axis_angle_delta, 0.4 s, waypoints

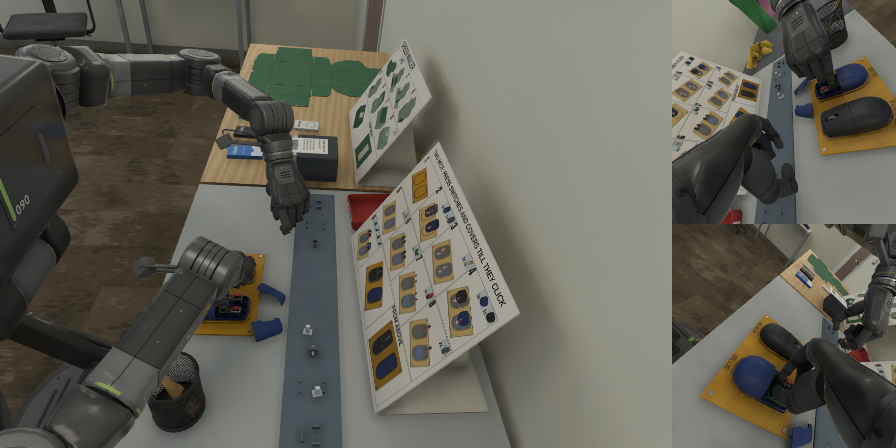R 376 -43 845, 0 2 -100, 0 100 2, 1, tips 15 34 124, 16 57 125, 7 44 65, -10 41 58, -21 40 52. L 467 127 877, 0 0 -100, -38 93 0, 13, tips 18 -27 107, 17 -67 108, 6 -43 74, -10 -40 66, -22 -39 59. Base. Camera 525 -576 1493, 6 76 -65, 100 -2 7

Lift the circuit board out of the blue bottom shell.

right position: 1.0 -1.3 2.0; rotation: -0.29 -0.63 -0.72 0.7; gripper: 0.0; thumb: 0.1 0.8 -0.2; index: 0.1 -0.8 -0.3; middle: 0.0 0.1 -0.2; ring: -0.1 0.1 -0.1; little: 0.0 0.1 -0.1
left position: 0.0 0.1 0.0; gripper: 1.4; thumb: 0.0 0.0 0.0; index: 0.0 0.0 0.0; middle: 0.0 0.0 -0.1; ring: 0.0 0.0 -0.1; little: 0.0 0.0 0.0
base: 0.0 0.0 0.0
